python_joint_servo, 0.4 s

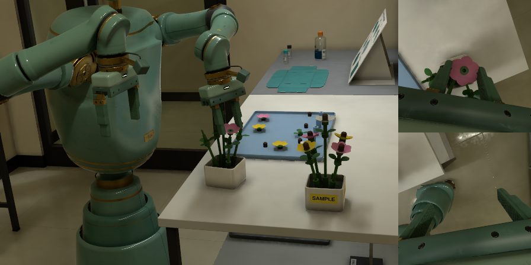R joints 162 87 -128 116 158 -141 85, 361 -441 1083, 0 0 -100, 0 -100 0, 110. L joints 111 -16 -101 64 125 -95 75, 497 -149 983, 18 -2 -98, -53 -85 -8, 44. Torso joints 284. Base. Camera 1047 -1427 1457, -42 84 -33, 90 42 -8
right.servo_j([2.819, 1.518, -2.242, 2.027, 2.763, -2.469, 1.490])
right.gripper.move(0.110)
left.servo_j([1.944, -0.273, -1.763, 1.111, 2.180, -1.651, 1.310])
left.gripper.move(0.044)
torso.move(0.284)
base.move(0.000, 0.000, 0.000)

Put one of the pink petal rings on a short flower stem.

left.servo_j([1.935, -0.266, -1.770, 1.130, 2.165, -1.637, 1.318])
left.gripper.move(0.034)
